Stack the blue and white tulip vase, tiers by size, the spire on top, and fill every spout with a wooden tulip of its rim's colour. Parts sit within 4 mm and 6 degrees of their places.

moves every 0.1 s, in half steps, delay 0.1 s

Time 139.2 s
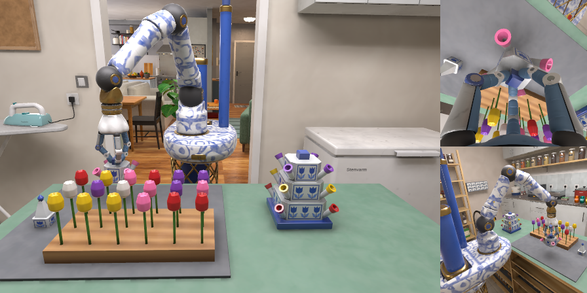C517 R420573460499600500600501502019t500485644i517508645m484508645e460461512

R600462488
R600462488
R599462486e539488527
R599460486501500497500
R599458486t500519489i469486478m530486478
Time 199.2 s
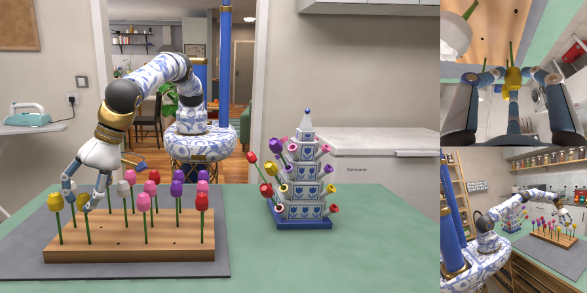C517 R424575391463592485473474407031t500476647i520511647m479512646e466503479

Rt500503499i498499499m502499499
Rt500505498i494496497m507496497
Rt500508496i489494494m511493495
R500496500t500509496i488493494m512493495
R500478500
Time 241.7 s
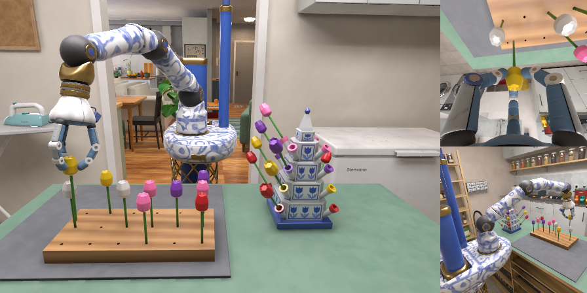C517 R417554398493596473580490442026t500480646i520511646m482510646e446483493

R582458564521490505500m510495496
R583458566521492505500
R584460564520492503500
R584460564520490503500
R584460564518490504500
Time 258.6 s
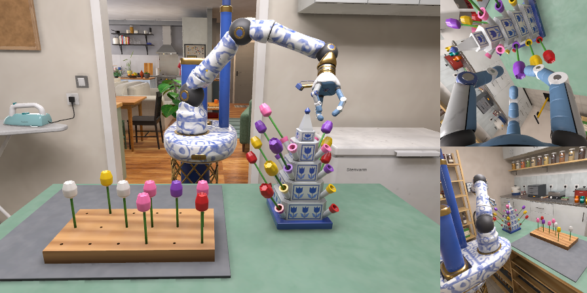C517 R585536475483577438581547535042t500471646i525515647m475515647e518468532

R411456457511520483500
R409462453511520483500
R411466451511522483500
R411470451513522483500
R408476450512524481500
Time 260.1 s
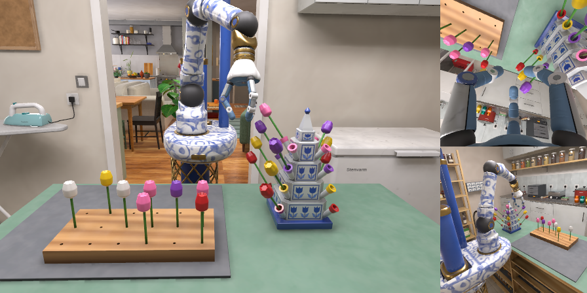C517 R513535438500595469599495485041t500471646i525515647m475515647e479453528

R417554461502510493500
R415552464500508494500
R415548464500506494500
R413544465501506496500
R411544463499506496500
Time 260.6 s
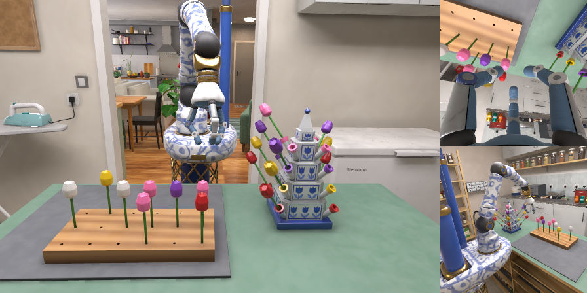C517 R490549428504595470597488477041t500471646i525515647m475515647e472456519

R409542464499506496500
R409538464499506496500
R411536463497506497500
R415532464497504497500
R433526473
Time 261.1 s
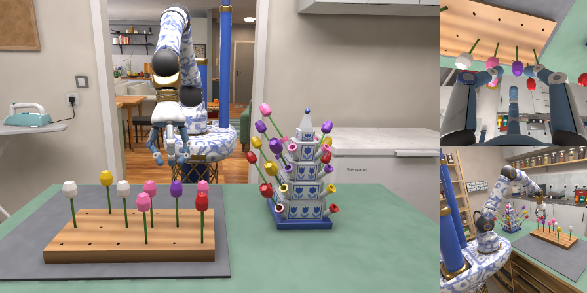C517 R466561418507595469595484472041t500471646i525515647m475515647e461463509

R457520481499502498500
R480512490
hold
hold
hold
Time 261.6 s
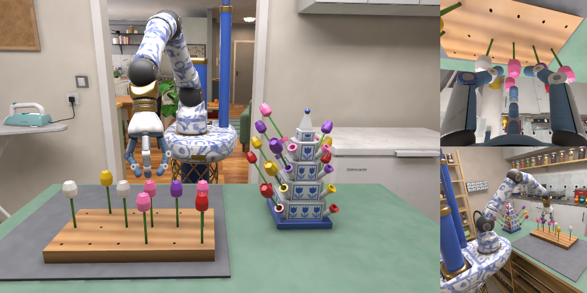C517 R455565413508595468594482471041t500471646i525515647m475515647e455467505

hold
R502516493
R504534488
R505544485
R505540485499502503500
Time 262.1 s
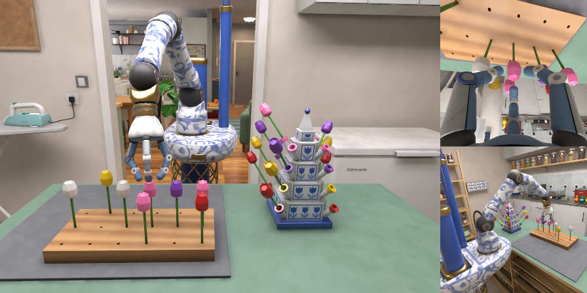C517 R456569412508595468594483471041t500471646i525515647m475515647e455469503

R503522490
R501506497500500500500
hold
Rt500502500i498498500m503498500
Rt500505500i496497500m505497500
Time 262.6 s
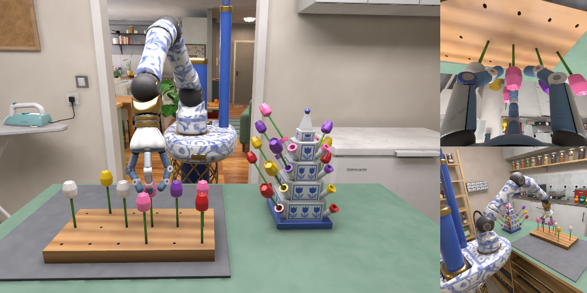C517 R456574410507595468594483470041t500471646i525515647m475515647e455472499

hold
Rt500505500i496498500m505497500
Rt500505500i496498500m505497500
Rt500505500i496498500m505497500
Rt500501500i498499499m502498499
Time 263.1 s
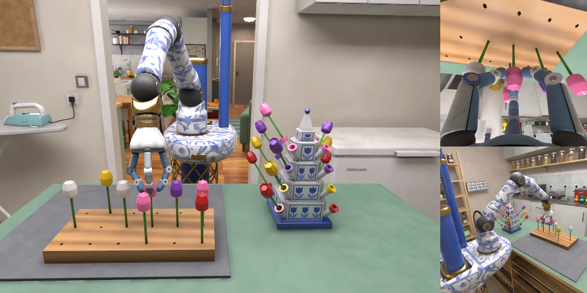C517 R456574410507595468594483470029t500478647i520512647m481511647e455472499

Rt500504498i494496497m507496496
Rt500507496i490494495m511494494
Rt500509496i489494495m512493494
R500496500m511494495
R500480500t500508497
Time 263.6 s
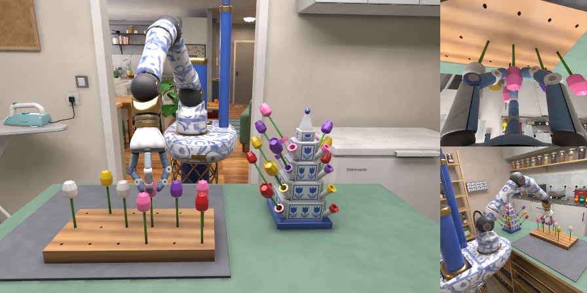C517 R456574410507595468594483470027t500479646i519511646m482510646e455472499

R500460500
R500438500i489494495
R501430502
R509444507501500502500
R522464515500498506500
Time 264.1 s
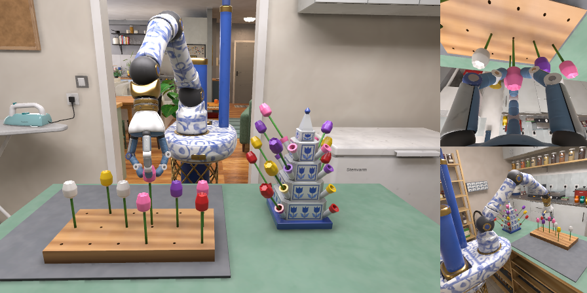C517 R456562410507595468594483470026t500479646i519511646m482510646e456468504

R547472530503496514500
R570470548503494520500
R584466557502492525500
R584462559504490528500
R583456560504488530500
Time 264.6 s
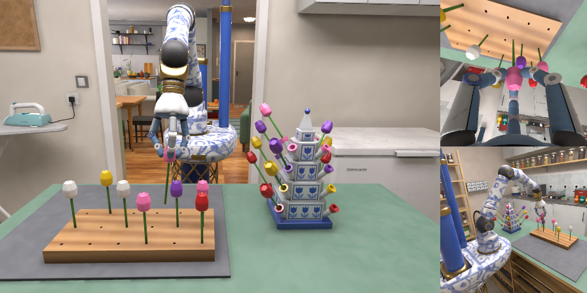C517 R470553420495595469597497474026t500479646i519511646m482510646e468460513

R581452561502486531500
R578448559502486529500
R577444558502486529500
R575442556502484529500
R574440554501482527500
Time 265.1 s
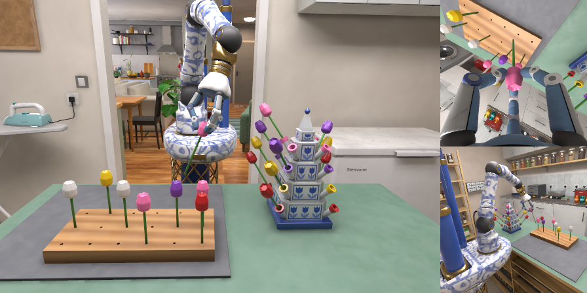C517 R491539436473591468596524487026t500479646i519511646m482510646e480454526

R575438552500480523500
R577440549497480522500
R580442548497478520500
R582446547498478518500
R587452544498478513500
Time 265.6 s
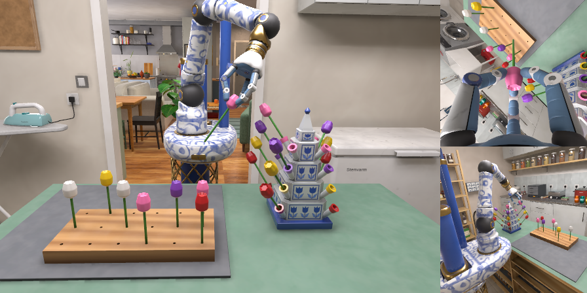C517 R512523449460582460589545504026t500479646i519511646m482510646e485452535

R593462542497478510500
R596470538498480505500
R599478535496480501500
R600488533496480499500
R602496532497482497500
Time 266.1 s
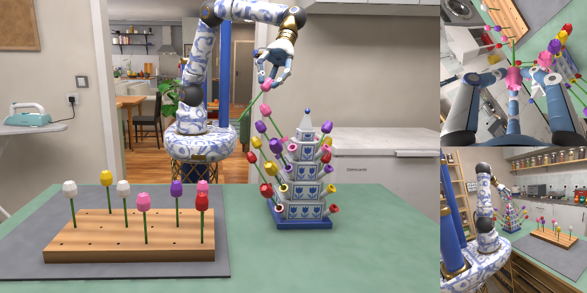C517 R538512460463578450583552520026t500479646i519511646m482510646e493454535

R604502529499484496500
R603508527498484494500
R602514526497486492500
R602518526497486492500
R602524524497486492500
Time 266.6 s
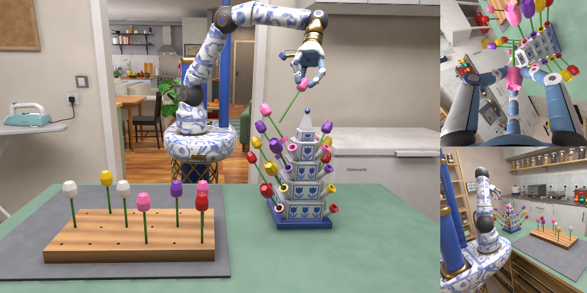C517 R567513468474578443581550531026t500479646i519511646m482510646e507460532

R595528522497488492500
R573526515498492494500
R547522507498494494500
R522514503
hold
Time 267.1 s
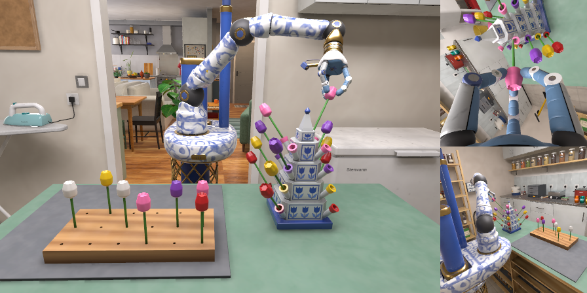C517 R589520472483578440580546537026t500479646i519511646m482510646e521470531

hold
R499498498
hold
R497502499
R492512490502500499500
R486522484
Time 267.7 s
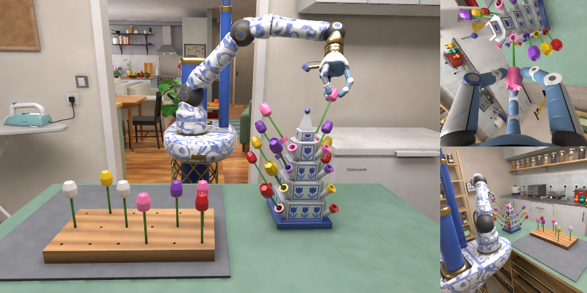C517 R590521472484578440581546538026t500479646i519511646m482510646e521470531

R483532481500498500500
R483536483498498501500
R486538486495500504500
R490534491494500506500
R497520497495500504500
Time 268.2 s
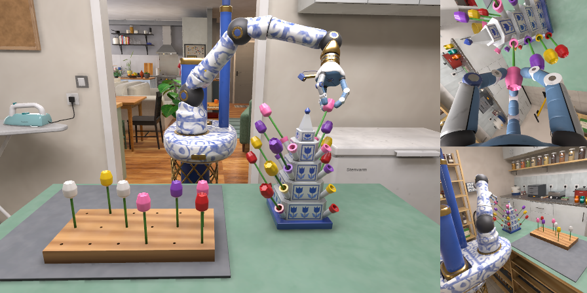C517 R586530468483577439580547538026t500479646i519511646m482510646e519469529

R498506501
R498500501
hold
hold
R500500500t500507497i491494496m509496496
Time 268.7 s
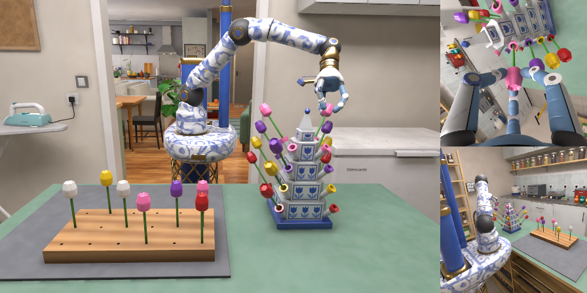C517 R585532467482576437579549537026t500479646i519511646m482510646e519470529

R500502500t500503499i496497499m504498499
Rt500499500i500501500m499500500
R501498502i501501500m499500500
R502484512t500498500i502501500m499501500
R506470523t500498500m498501500
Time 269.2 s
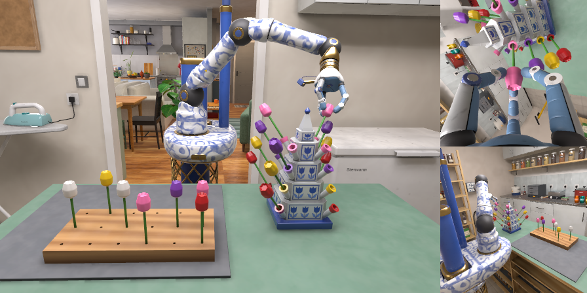C517 R585533467482576437579549537030t500477646i520512647m481511647e519470529

R506462530t500496500i504502500m496502500
R503462527t500495500m495503500
R481462511501502497500
R452464491504502492500
R425462473505504490500
